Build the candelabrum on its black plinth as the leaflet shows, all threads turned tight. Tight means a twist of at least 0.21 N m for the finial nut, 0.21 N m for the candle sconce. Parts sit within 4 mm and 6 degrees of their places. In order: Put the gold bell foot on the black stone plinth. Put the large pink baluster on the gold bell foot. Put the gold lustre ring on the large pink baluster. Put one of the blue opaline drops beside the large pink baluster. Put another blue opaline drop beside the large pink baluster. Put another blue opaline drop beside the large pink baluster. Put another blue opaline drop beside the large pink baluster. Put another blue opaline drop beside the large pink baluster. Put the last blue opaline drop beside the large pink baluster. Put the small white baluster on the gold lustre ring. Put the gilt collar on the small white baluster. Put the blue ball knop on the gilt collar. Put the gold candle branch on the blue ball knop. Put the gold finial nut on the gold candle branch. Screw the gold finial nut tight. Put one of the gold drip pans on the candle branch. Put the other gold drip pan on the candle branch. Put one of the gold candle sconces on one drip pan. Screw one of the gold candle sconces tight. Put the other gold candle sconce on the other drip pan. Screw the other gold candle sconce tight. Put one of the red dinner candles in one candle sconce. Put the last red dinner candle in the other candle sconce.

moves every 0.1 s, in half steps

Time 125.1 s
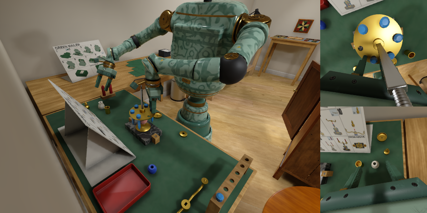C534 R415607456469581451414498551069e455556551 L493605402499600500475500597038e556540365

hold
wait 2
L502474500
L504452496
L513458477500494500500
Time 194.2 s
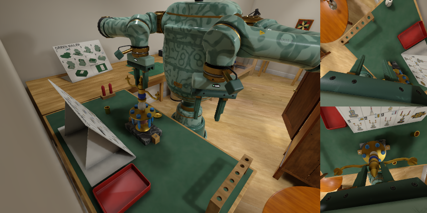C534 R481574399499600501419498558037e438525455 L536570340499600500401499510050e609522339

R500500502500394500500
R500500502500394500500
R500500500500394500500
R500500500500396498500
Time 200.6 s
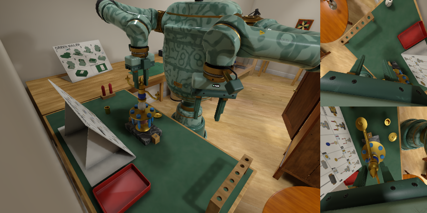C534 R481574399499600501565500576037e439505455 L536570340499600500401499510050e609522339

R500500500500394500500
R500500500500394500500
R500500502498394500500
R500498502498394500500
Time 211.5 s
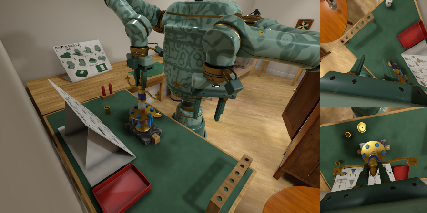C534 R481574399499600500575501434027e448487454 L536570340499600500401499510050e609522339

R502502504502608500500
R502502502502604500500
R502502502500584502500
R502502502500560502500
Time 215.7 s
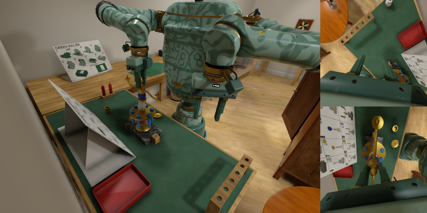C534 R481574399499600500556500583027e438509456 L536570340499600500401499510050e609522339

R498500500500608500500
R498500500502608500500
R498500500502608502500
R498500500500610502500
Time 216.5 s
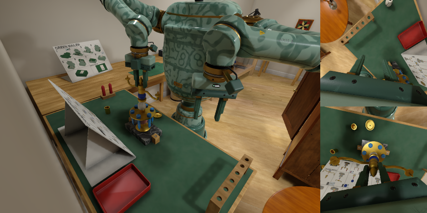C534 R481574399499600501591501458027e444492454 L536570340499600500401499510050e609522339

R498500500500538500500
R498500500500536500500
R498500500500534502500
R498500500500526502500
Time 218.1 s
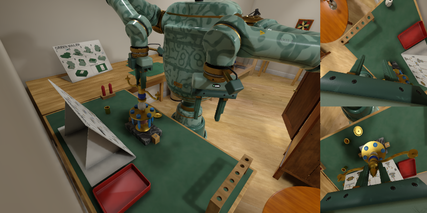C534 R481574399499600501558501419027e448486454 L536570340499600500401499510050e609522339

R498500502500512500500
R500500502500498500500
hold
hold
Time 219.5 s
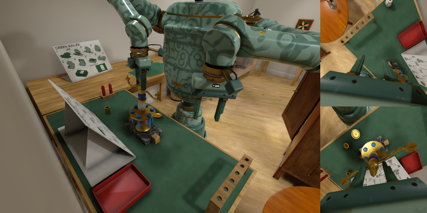C534 R481574399499600501545501411048e450484454 L536570340499600500401499510050e609522339

hold
hold
R500476500
R502452502500500500532
R504454506500496500500
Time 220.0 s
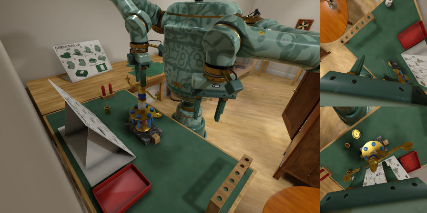C534 R481570399499600501545501411048e450481455 L536570340499600500401499510050e609522339

R509470512502488498500
R519500523504474496500
R532530537506458494500
R538548546506448492500
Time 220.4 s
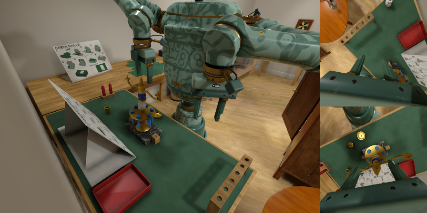C534 R485568404501600503562502421080e448483457 L536570340499600500401499510050e609522339

R543556552508442492500
R543558554510440494500
R543558556512440493500
R537558556512440495500
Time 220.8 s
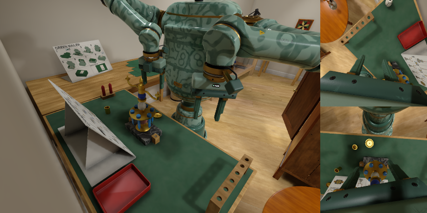C534 R494581416504599512590502457080e446493453 L536570340499600500401499510050e609522339

R527558557510440498500
R520562549512440497500
R516566537512440497500
R511570523512440499500
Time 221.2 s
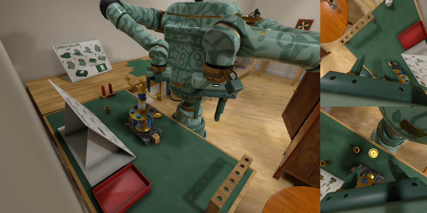C534 R499596426498598522600501503080e447506446 L536570340499600500401499510050e609522339

R507572516510440502500
R507572512510440504500
R506572510508440506500
R506568508508444506500
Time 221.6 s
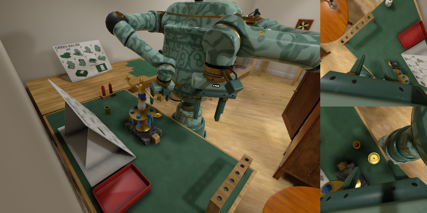C534 R501612429484595527587501548080e454520438 L536570340499600500401499510050e609522339

R504560506506452506500
R502540504504468504500
R502520504502482502500e508524498
R502508502e498518504
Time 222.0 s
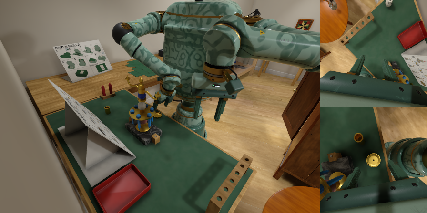C534 R501622430475593526571500570080e460529435 L536570340499600500401499510050e609522339

R500502500498498500500e492512506
Re494508504
hold
hold
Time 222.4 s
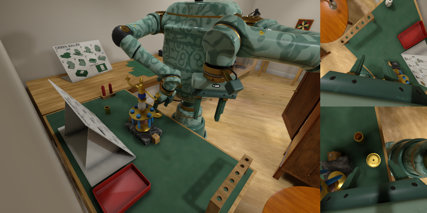C534 R501622430474594525570501571080e459531436 L536570340499600500401499510050e609522339

R494520504
R488542509500502500500
R487552511
R486552509e493550518
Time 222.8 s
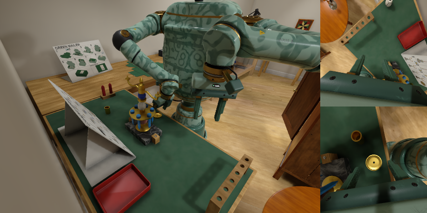C534 R499630432475593525571500570080e458536438 L536570340499600500401499510050e609522339

R492538506e491548520
R496522504e493532516
R498510502e496516510
R500506502500500500460
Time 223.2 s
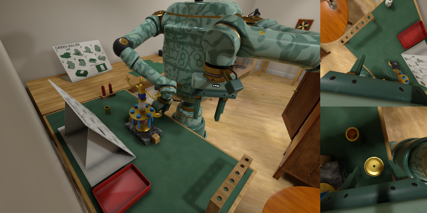C534 R498636433475593525571500570080e457544441 L536570340499600500401499510050e609522339

R500504502500500500460
R500502502500500500460
R500500502500500500490
R500500502500500500490
R500500500500500500490
hold
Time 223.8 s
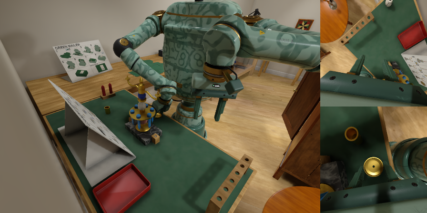C534 R498636433475593525571500570052e457544441 L536570340499600500401499510050e609522339

hold
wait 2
R500472500
R498442498498494500500
R497420488496478498500
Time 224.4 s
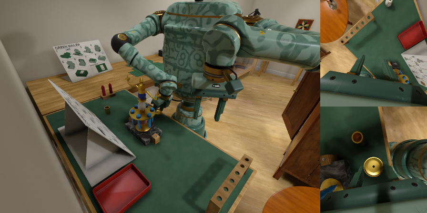C534 R498628432474594523568501573052e455539440 L536570340499600500401499510050e609522339

R497408478494464492500
R497402472494454490500
R497402470496450490500
R500404462496446490500e475444517
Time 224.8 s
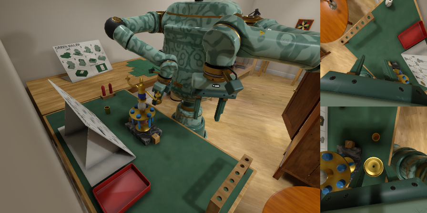C534 R497606425476597509538501592052e450523442 L536570340499600500401499510050e609522339

R504406454498442490500
R505412444500440494500
R509420433500438496500
R513430431500436498500
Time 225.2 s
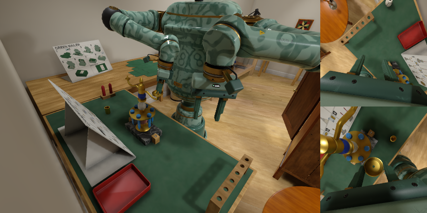C534 R499588412479598499492499600052e448514443 L536570340499600500401499510050e609522339

R513438433500436502500
R511448443498436504500e510500492
R510458457498436504500e500512498
R506466468496436506500
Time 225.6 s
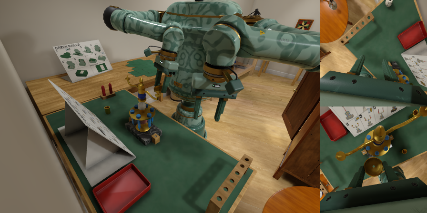C534 R501577400479597489445498584052e450513442 L536570340499600500401499510050e609522339

R507472474494436506500
R507474476494434504500
R507474478492436504500
R507472478492436504500
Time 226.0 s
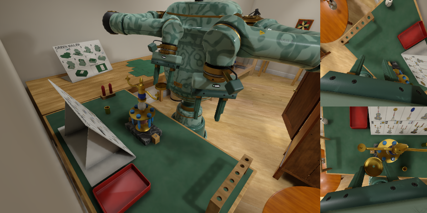C534 R503571395485596475412498547052e448518443 L536570340499600500401499510050e609522339

R509472478492436504500e488540511
R509476480492440502500
R507480482494448500500
R505484488496466500500
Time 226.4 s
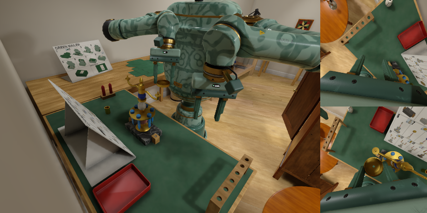C534 R504566390496594467400498506052e446526445 L536570340499600500401499510050e609522339

R504490496496482500500
R504496498498492500500
hold
hold
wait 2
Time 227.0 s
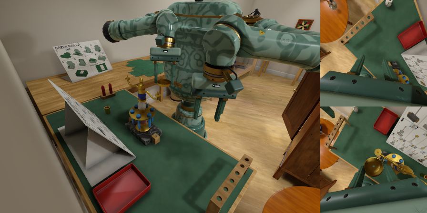C534 R505566390498594466400498501052e446527446 L536570340499600500401499510050e609522339

hold
hold
R487500479
R474502455
R474506455
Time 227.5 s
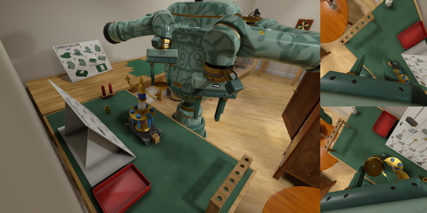C534 R501566384498594467400498501052e447528445 L536570340499600500401499510050e609522339

R480508465498500500500
R491514480
R498518496
R500512502
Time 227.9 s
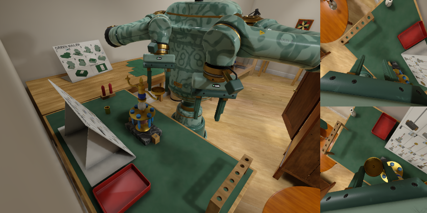C534 R499570380498594466400498501052e448532445 L536570340499600500401499510050e609522339

R500504502
hold
hold
R500504500
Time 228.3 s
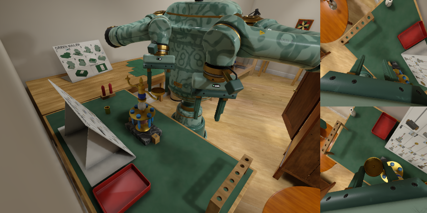C534 R499570380498594466400498501052e448533445 L536570340499600500401499510050e609522339

R500508500
R500508500
R500506502500500500522
hold
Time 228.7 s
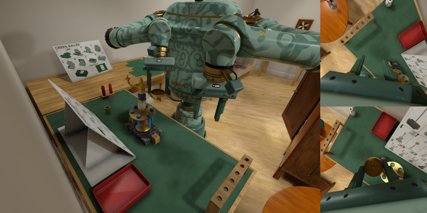C534 R499572380498594466400498501069e448534446 L536570340499600500401499510050e609522339

hold
hold
R502500500
hold
hold
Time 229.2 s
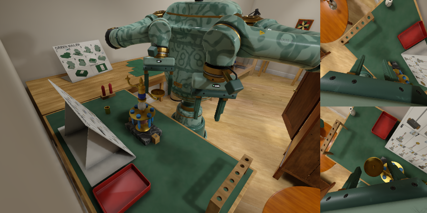C534 R499572380498594466400498501074e448534445 L536570340499600500401499510050e609522339

hold
R500474510e494488502
R497450518500500500506
R487452519498500500500
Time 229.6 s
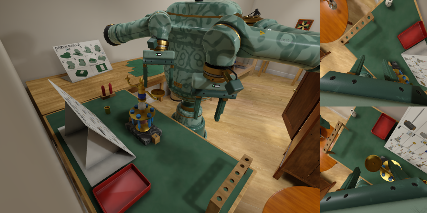C534 R499565382498594466400498501080e447531446 L536570340499600500401499510050e609522339

R471466517498500500500
R441486517496500500500
R415504514492500500500
R403512515492500500500
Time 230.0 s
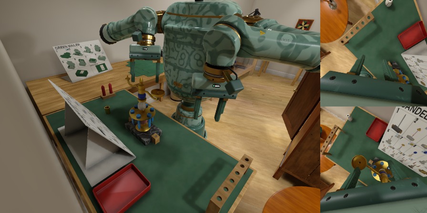C534 R484563386498592461400498501080e439531455 L536570340499600500401499510050e609522339

R399512517492500500500
R397514521492502500500e466544580
R397516525492502500500
R401520529492504500500
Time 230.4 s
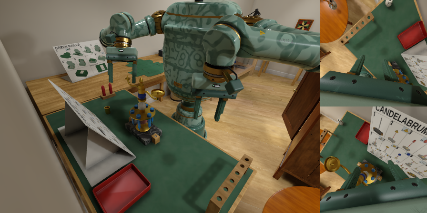C534 R461567391498590456400499502080e431540473 L536570340499600500401499510050e609522339

R403522533494506500500
R406526539496508502500
R408530543496510502500
R412534548498512500500
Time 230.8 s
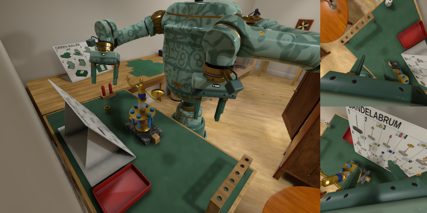C534 R440573400495588454400498508080e428545490 L536570340499600500401499510050e609522339

R415538554498514500500
R419540556498514500500
R419540556500514500500
R419540556500514502500
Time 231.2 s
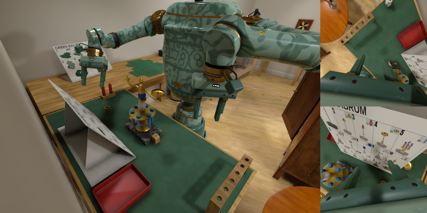C534 R422582412490588454402499518080e428548506 L536570340499600500401499510050e609522339

R419540558500516502500
R419542558500516500500
R421546554500516500500
R420552550502520500500
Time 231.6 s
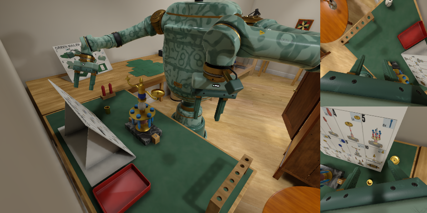C534 R404592424485588456405499530080e430548518 L536570340499600500401499510050e609522339

R422558544504526500500
R426566536506530498500
R431570527506532498500
R445572517508534496500
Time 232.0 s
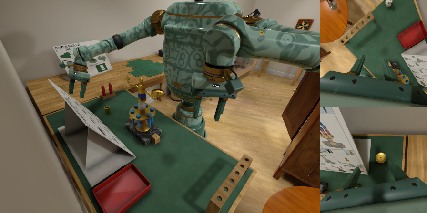C534 R388607432478591464414499551080e431552517 L536570340499600500401499510050e609522339

R456570506508534496500
R468564498508532496500
R478554493508528496500
R488534493504520496500
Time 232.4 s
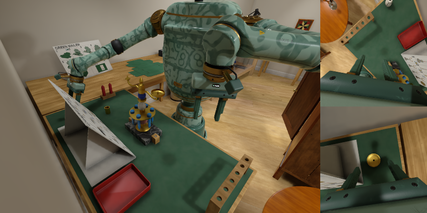C534 R381621432475593475427499569080e433557507 L536570340499600500401499510050e609522339

R496516494502510498500
R500506496500504500500
R500502498
hold
hold
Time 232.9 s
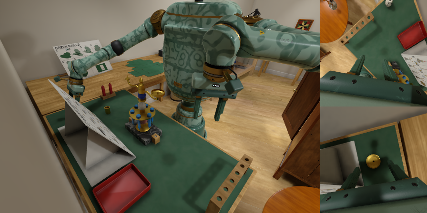C534 R380622431474594476430499571080e433558504 L536570340499600500401499510050e609522339

hold
hold
R500518494502500500500
R498540490504500500500
R495552488
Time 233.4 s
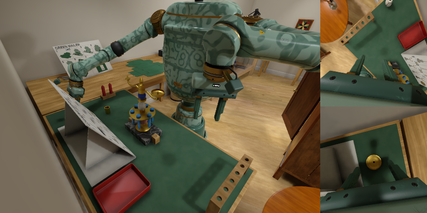C534 R380627430474594477430498571080e434560501 L536570340499600500401499510050e609522339

R493552488
R496538492500500500500
R498520496
R498510500
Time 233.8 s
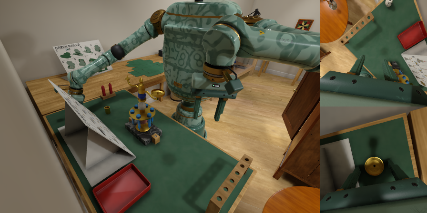C534 R379635428475594477430498571080e436562495 L536570340499600500401499510050e609522339

R500506500500500500460
R500502500500500500460
R500500498500500500460
R500500500500500500490
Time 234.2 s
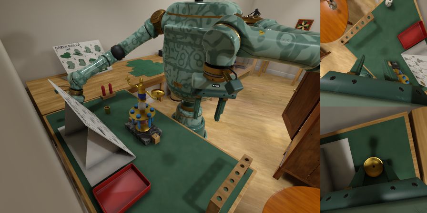C534 R379636428475594477429498571052e436563494 L536570340499600500401499510050e609522339

R500500500500500500490
R500500502500500500490
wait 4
R502472502
R504444504500496500500
